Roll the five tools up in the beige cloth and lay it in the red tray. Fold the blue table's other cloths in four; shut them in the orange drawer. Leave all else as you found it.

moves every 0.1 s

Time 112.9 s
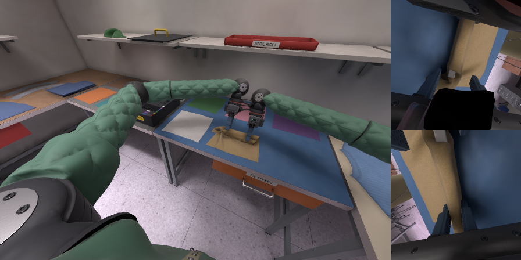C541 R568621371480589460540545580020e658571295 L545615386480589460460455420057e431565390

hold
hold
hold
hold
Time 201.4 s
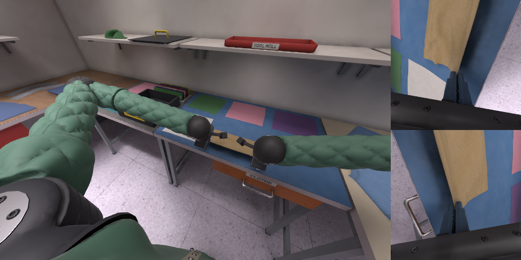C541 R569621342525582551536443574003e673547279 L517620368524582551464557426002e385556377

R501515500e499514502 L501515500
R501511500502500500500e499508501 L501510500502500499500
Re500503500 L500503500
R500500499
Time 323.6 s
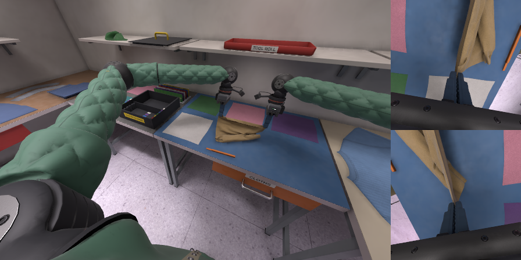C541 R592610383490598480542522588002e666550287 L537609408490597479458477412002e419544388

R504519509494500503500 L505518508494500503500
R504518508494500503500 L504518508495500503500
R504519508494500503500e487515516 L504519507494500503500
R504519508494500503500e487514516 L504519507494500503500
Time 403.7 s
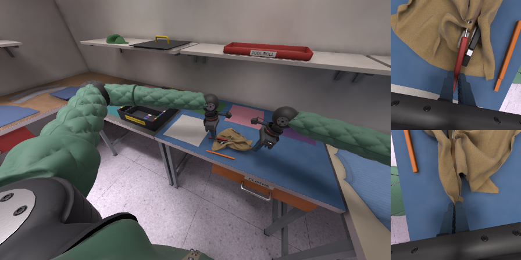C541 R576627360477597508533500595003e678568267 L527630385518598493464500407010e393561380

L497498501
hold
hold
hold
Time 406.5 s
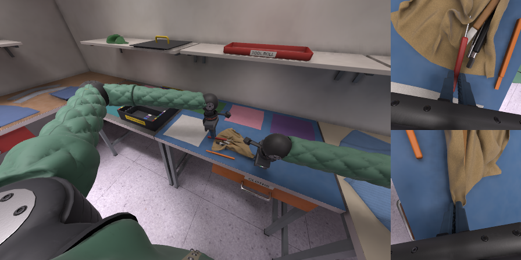C541 R574632349509590542537458583002e679570265 L527629385518598493464500407010e392561380

R501499499
R501499498
hold
hold
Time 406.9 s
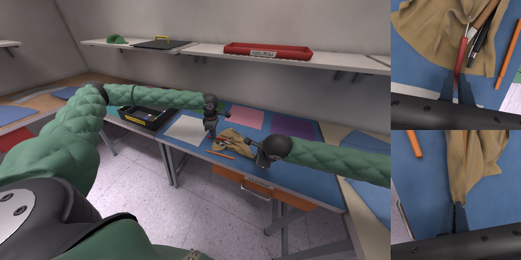C541 R575632349509590542537458583002e679570264 L527629385518598493464500407010e392561380

R500499499
hold
R500499500500500500510
R501498501500500500507
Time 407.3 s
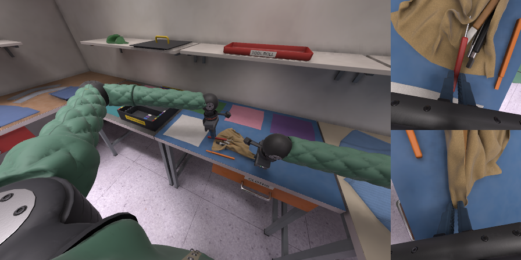C541 R575632349508590542537458583013e679570264 L527629385518598493464500407010e392561380

R501497501500500500505
R501497501
R501495501500500500508
R501489498e501493501
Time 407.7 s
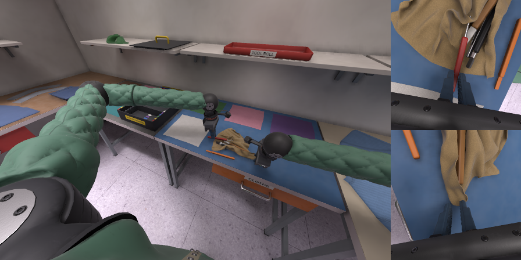C541 R575631350508591542537458583017e679570265 L527629385518598493464500407010e392561380

R500483497500500500505
R500480498
R502482504497500502508
R506489514494500505500
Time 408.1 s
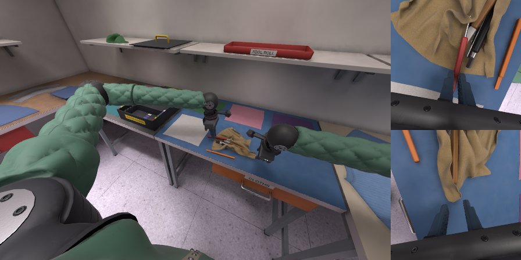C541 R576623351507592539538461584030e680564265 L527628385518598493464500407010e392560380

R509496521492499507507
R510499524491499508500
R509499524491499507507
R509498524492500507500e495500510
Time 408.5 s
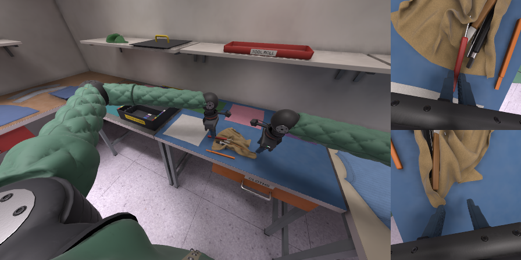C541 R580622361496596527540477589044e679564266 L527628385518598493464500407010e392560380

R509498524492500507508e495500510
R510498524492499507500
R509499523492499507506
R509499522492500507500
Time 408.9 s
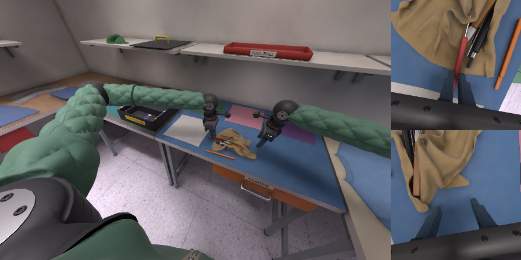C541 R584624371486598515541492591058e677565270 L527630385518598493464500407010e392561380

R507498518494500505500
R505498513496500504500
R503498506497500502500
R502498502499500501500
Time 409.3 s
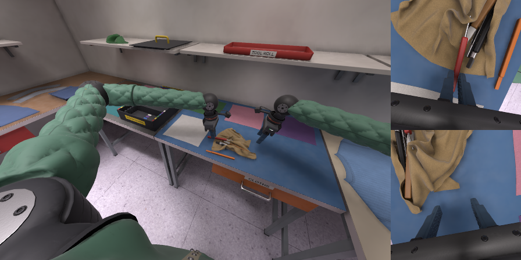C541 R586623376481598508541500591058e675566273 L527629385518598493464500407010e392561380

R500498500500500500503
R500499499
hold
hold
hold
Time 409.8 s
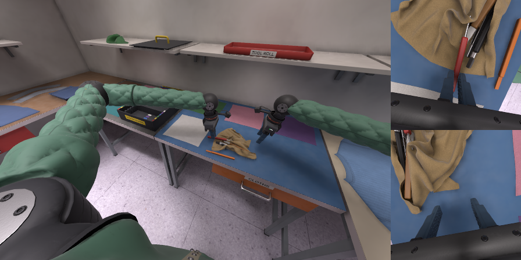C541 R585623377481598508541500591058e675566273 L527629385518598493464500407010e392561380

hold
hold
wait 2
R498500500499499499494
R496502502498498498485
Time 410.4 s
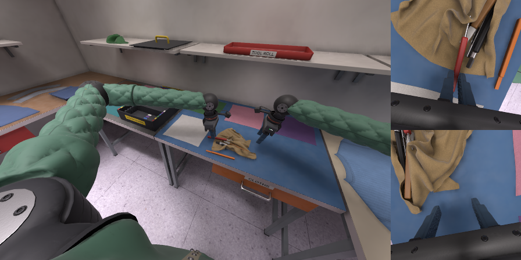C541 R585623377482598508541500591061e674566274 L527629385518598493464500407010e392561380

R493504503497497496500
R491505504496497494491
R490505505495497494500
R489504505495497494491e482496527
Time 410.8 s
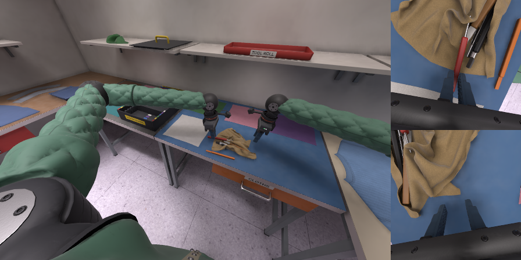C541 R582626379488599501537503593037e670565282 L527629385518598493464500407010e392561380

R491505505495497494500
R492506504495497494500
R493509503497497496500
R496509501498498498497
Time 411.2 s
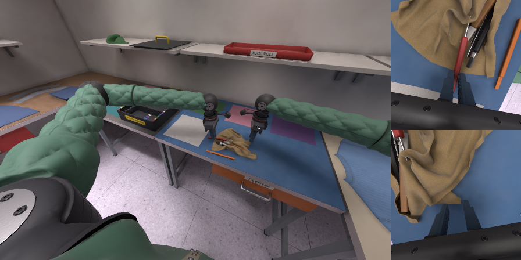C541 R578630381496600494533507594028e664564290 L527630385518598493464500407010e392561380

R498510499
R499510499
R500508500
R500505500
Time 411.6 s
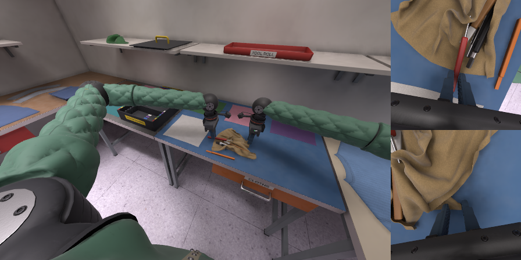C541 R577634381497600493532508594025e663566291 L527630385518598493464500407010e392561380

hold
hold
hold
R500501498500500500495
R499501498500500500490
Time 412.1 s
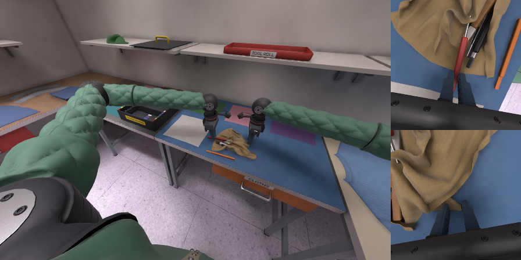C541 R578634381497600493533507594025e663566291 L527630385518598493464500407010e392561380

R499501497
R499501496500500501494
hold
R499501497500500500497
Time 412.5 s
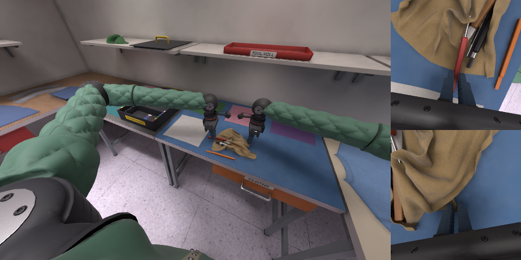C541 R577634381497600493533507594009e663566291 L527630385518598493464500407010e392561380

hold
R500501497
R500501497
R499501497
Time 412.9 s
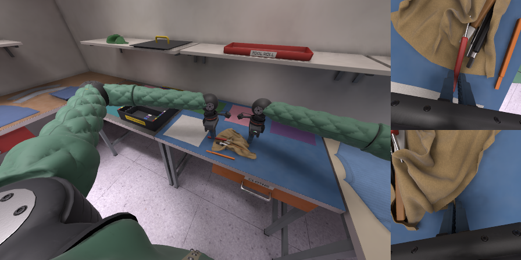C541 R577634380497600493533507594003e663566290 L527630385518598493464500407010e392561380

hold
hold
hold
R502499497
R504497496
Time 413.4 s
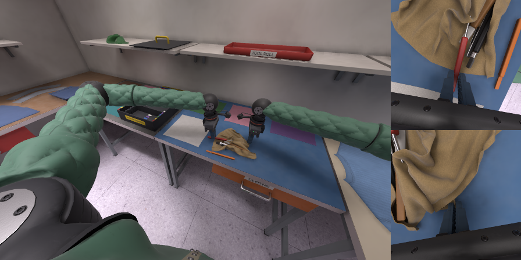C541 R577634380497600493533507594003e663566290 L527630385518598493464500407010e392561380

R506494496
R508490497
R509489497501500500495e503495498
R509490497 Le504503502
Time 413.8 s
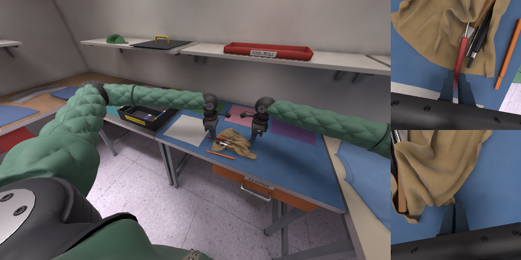C541 R580630379497600494533507594003e665563288 L527629385518598493464500407010e392560380

R510492498
R511492501
R512498501
R512498502
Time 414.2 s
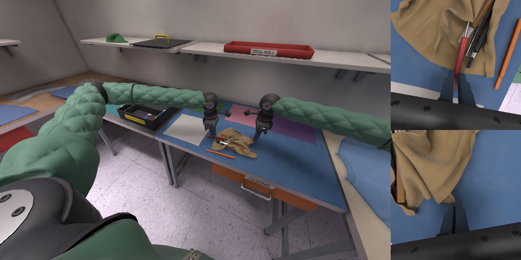C541 R584628379497600494533507594002e667561286 L527628385518598493464500407010e392559380

R512498502
R510499502
R508499501
R506499501
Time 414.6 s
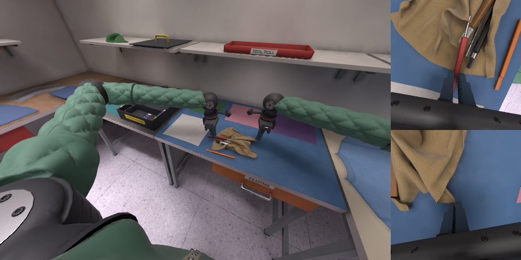C541 R588628380497600494532507594002e668561284 L527628385518598493465500406010e392559380

R504498500
hold
hold
hold
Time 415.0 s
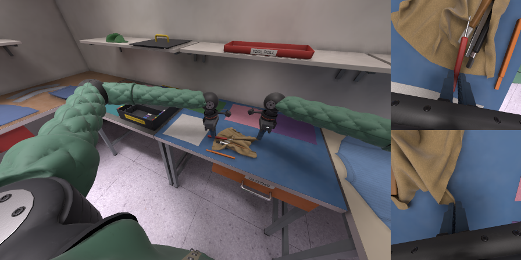C541 R589627380497600494533507594002e668561284 L527628385518598493465500406010e392559380

hold
hold
hold
hold
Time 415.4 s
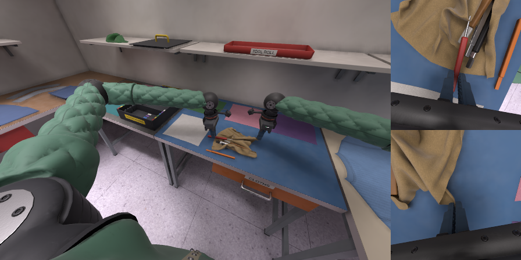C541 R589628380497600494533507594002e668561284 L527628385518598493465500406010e392559380

hold
hold
hold
hold
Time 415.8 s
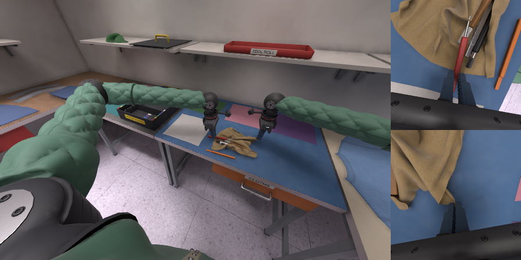C541 R589628380497600494533507594002e668561284 L527628385518598493465500406010e392559380

hold
hold
hold
hold
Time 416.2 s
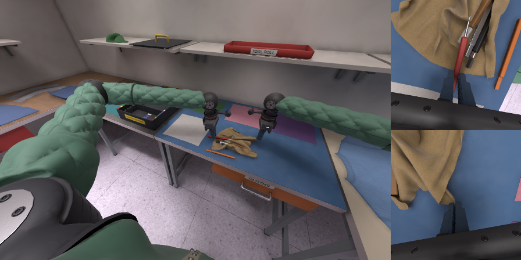C541 R589628380497600494533507594002e668561284 L527628385518598493465500406010e392559380

hold
hold
hold
hold
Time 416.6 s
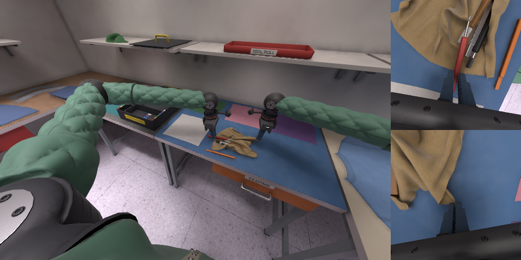C541 R589628380497600494533507594002e668561284 L527628385518598493465500406010e392559380

hold
hold
hold
hold
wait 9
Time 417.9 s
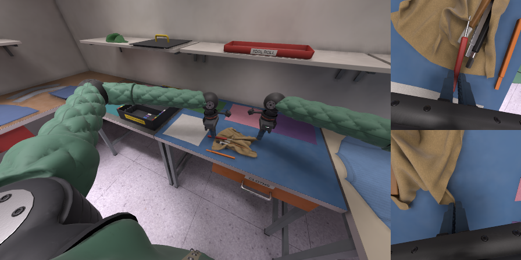C541 R589628380497600494533507594002e668561284 L527628385518598493465500406010e392559380

hold
hold
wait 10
R502499501 L500498499
R504500503 L500497499
